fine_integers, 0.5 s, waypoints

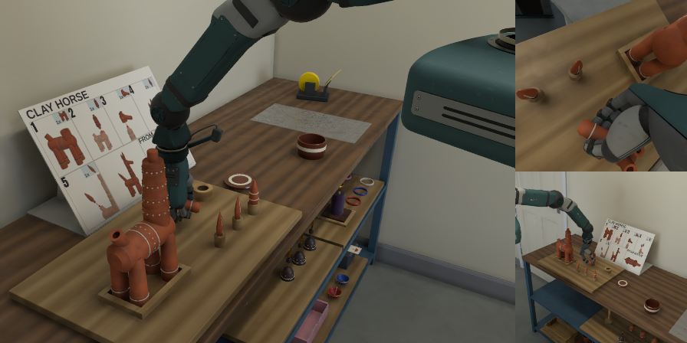R 632 146 73, 34 -49 -80, -46 65 -60, 22, tips 15 26 124, 21 63 126, 4 64 125. Base. Camera -148 679 648, 64 -61 -46, -67 -74 4
63208,14550,7339,-8488,26806,-8971,2224,1526,2621,12427,2112,6278,12550,404,6412,12531,0,0,0

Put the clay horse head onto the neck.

63202,14558,9513,-8486,26806,-8976,639,1634,4070,12010,2023,5178,12251,402,5808,12317,7,0,1
